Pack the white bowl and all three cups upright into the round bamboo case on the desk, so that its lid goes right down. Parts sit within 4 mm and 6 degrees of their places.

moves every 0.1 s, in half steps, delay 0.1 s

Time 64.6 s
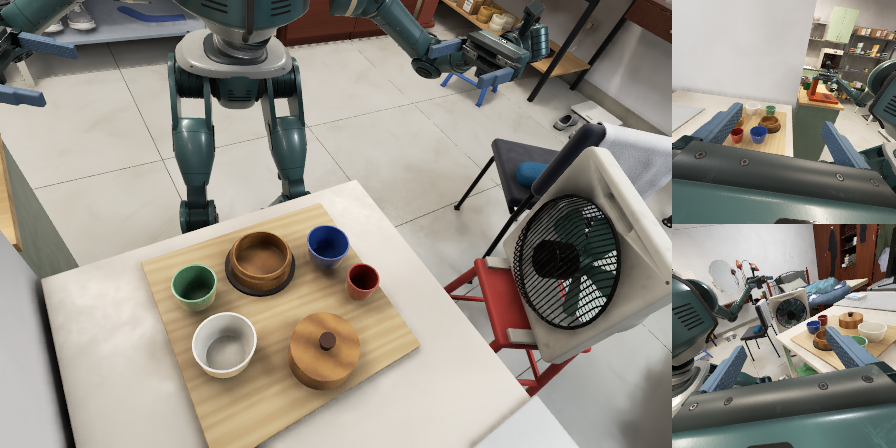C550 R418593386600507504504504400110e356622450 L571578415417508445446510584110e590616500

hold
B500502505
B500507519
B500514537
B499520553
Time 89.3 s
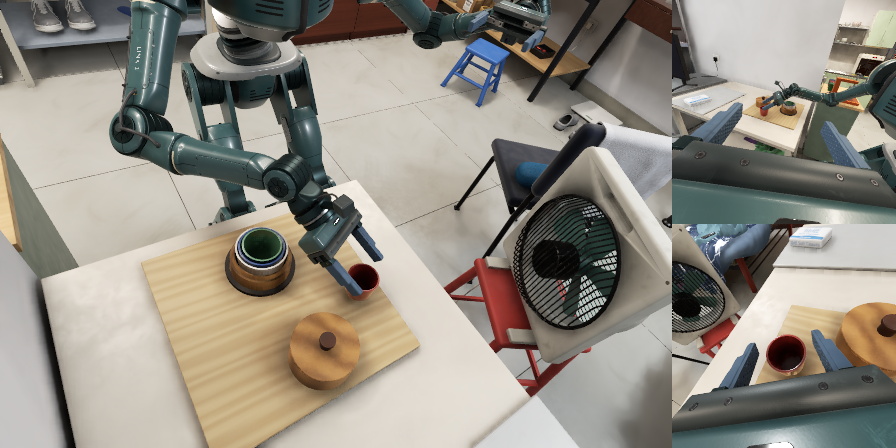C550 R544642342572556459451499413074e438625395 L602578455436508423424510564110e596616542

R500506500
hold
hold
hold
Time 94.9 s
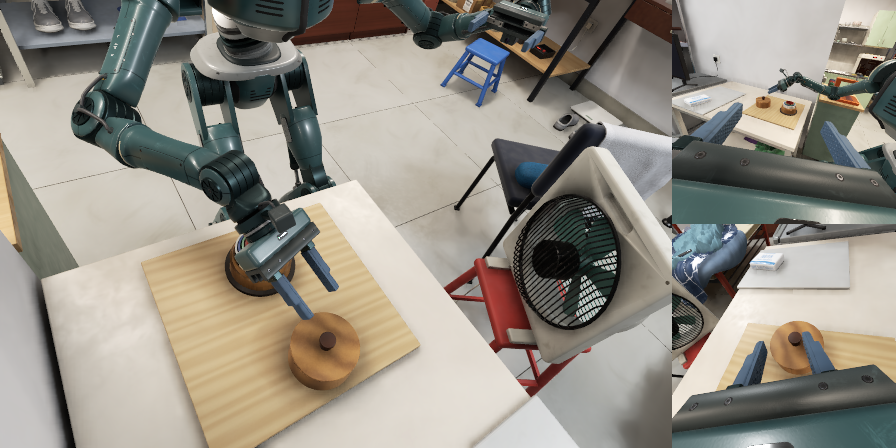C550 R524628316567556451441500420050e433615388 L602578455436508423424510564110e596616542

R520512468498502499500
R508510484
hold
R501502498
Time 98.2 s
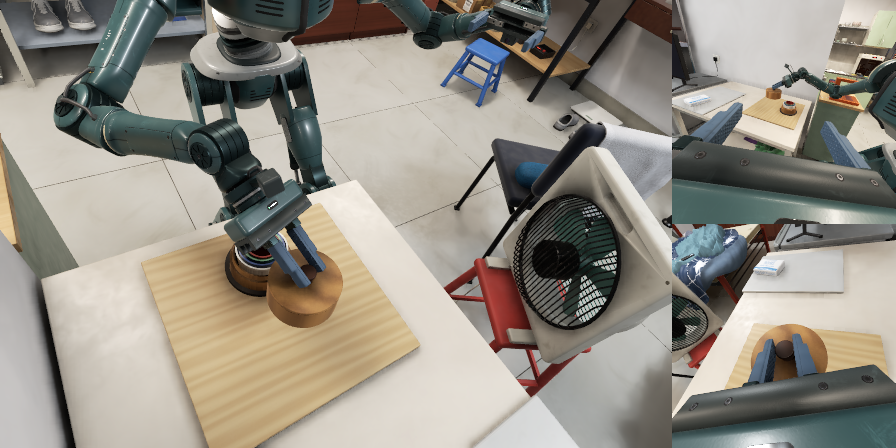C550 R514619330566555449440499420025e416614392 L602578455436508423424510564110e596616542

R439504583501498498500
R443506579
R452508565
R464510549
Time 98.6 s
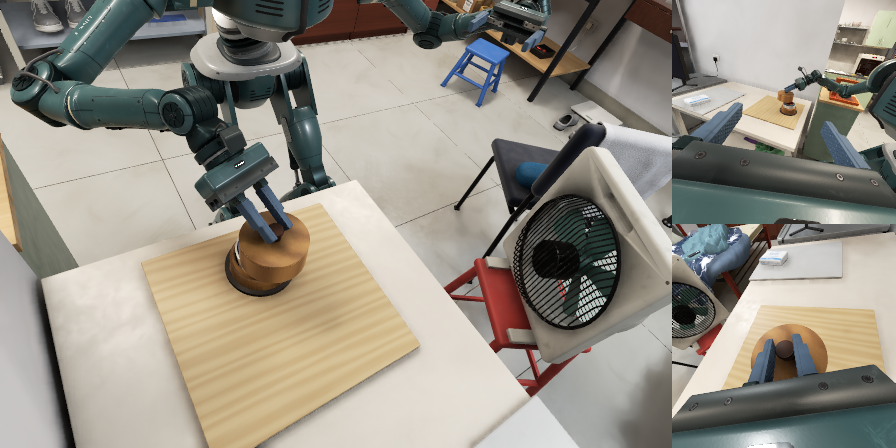C550 R501620346567555450440499420025e399612400 L602578455436508423424510564110e596616542

R480510528
R492510512
hold
hold
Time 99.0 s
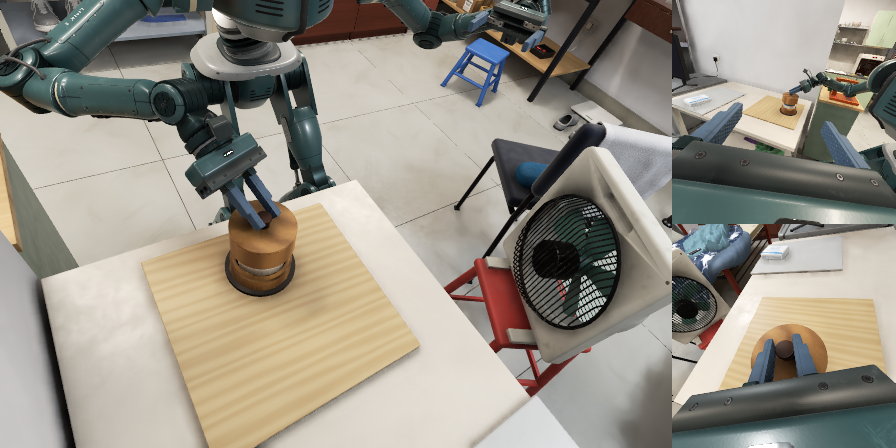C550 R499622350567555450440499420025e394611403 L602578455436508423424510564110e596616542

hold
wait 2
R499514502
R499530502
R499538502
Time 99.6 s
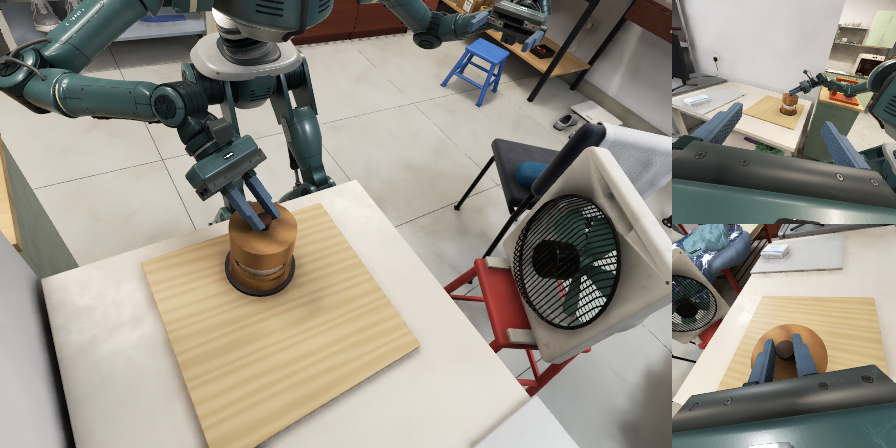C550 R499625350567555450440500420025e394612404 L602578455436508423424510564110e596616542

R500536500
R500530500
R500522500
R500518500
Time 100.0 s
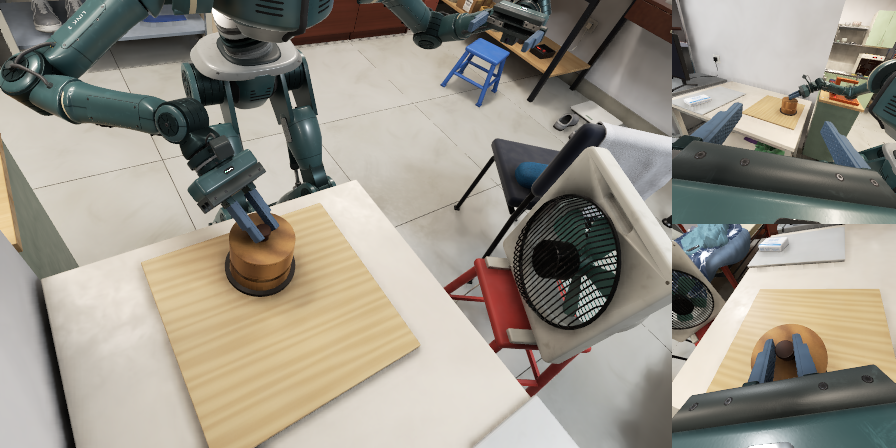C550 R499631350567555450440500420025e394614406 L602578455436508423424510564110e596616542

R500514500
R500508500
hold
hold
R498504499502500501510
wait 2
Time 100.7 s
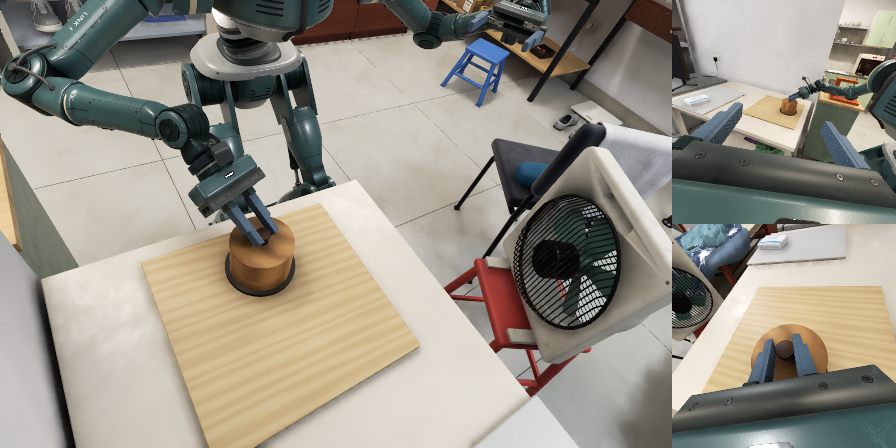C550 R499633350567555450440499420025e394615406 L602578455436508423424510564110e596616542

hold
hold
hold
R502488501500500500540
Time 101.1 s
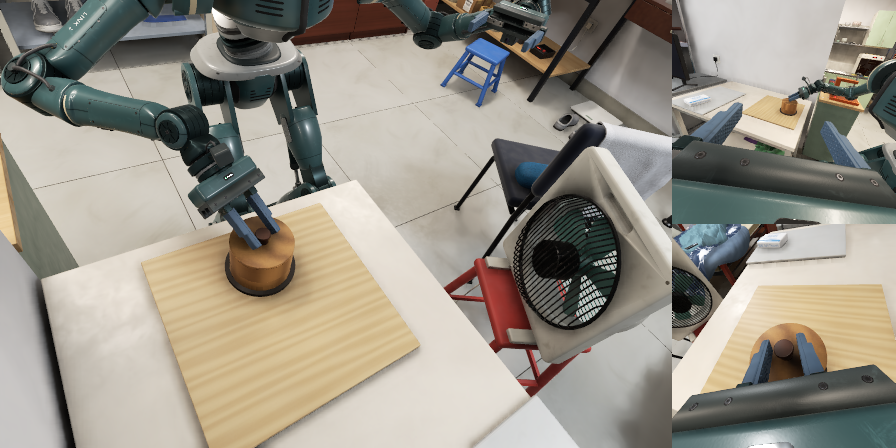C550 R499633350567555450440500420035e394615406 L602578455436508423424510564110e596616542

R500472500500500500540
R492454507500500500540
R476438517500500500540e472454493
R462432528500500500540e450432502
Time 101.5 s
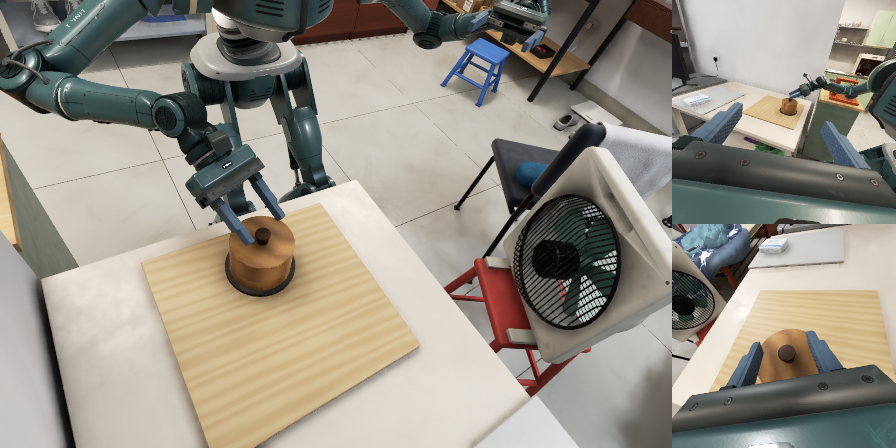C550 R496624352567555450440500420070e391610405 L602578455436508423424510564110e596616542

R448440537500500500540e434410516
R445452540e431408531
R454464538e448442537
R463472533e471496541
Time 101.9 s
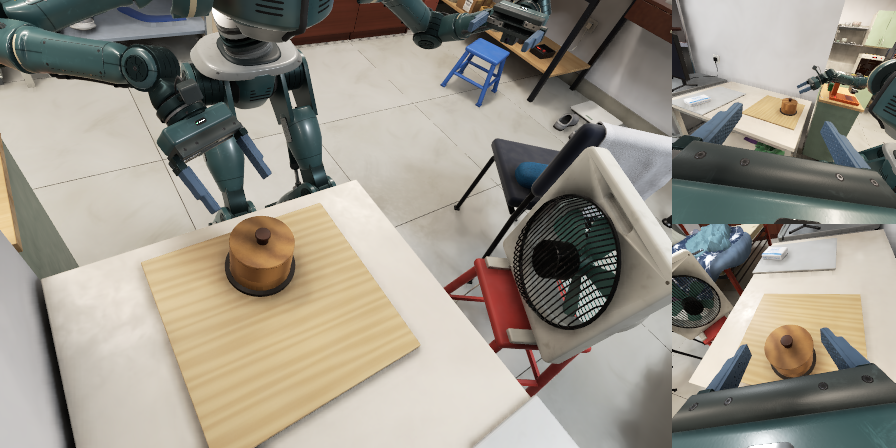C550 R486613360567555450440499420106e379593410 L602578455436508423424510564110e596616542

R464476527e486542547
R466478523e496558545
R471484517
R485492508
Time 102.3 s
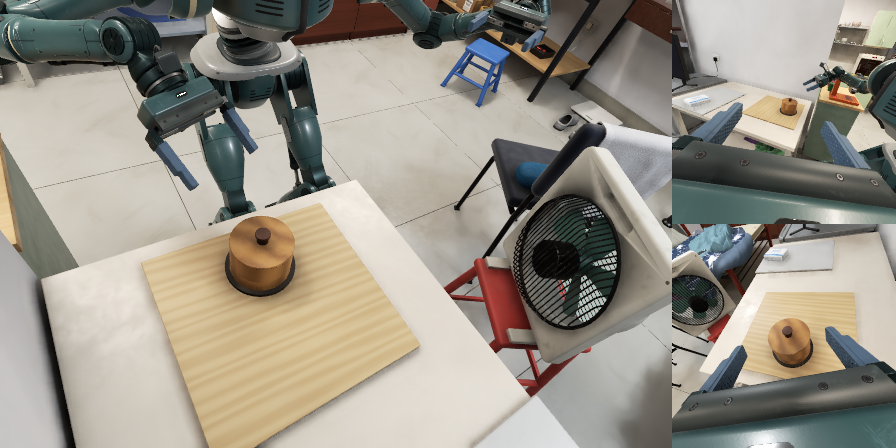C550 R479608365567555450440499420110e377602419 L602578455436508423424510564110e596616542

hold
hold
hold
R500500500
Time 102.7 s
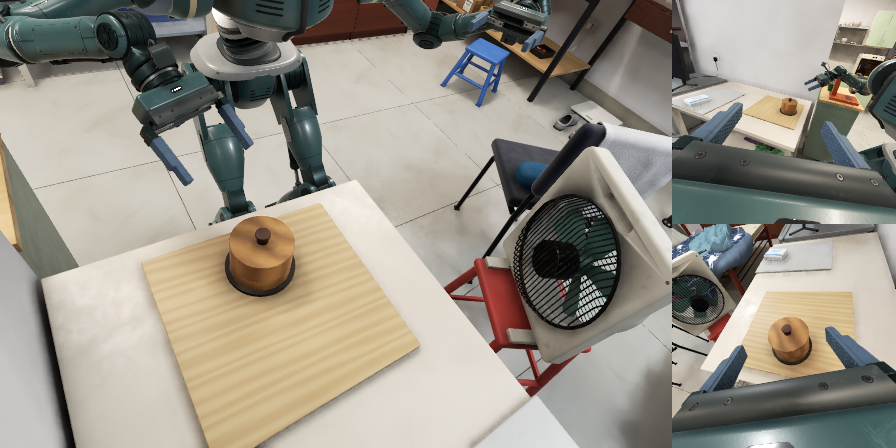C550 R478608365567555450440499420110e377603420 L602578455436508423424510564110e596616542

hold
hold
hold
hold
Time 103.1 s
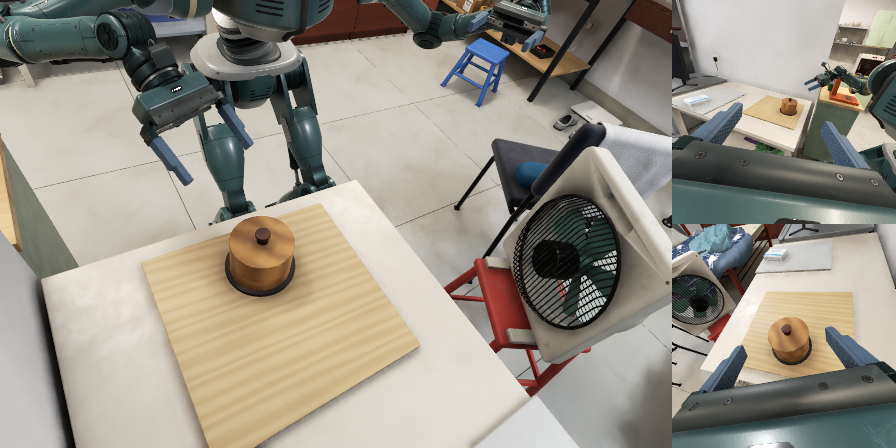C550 R478608365567555450440499420110e377603420 L602578455436508423424510564110e596616542

done
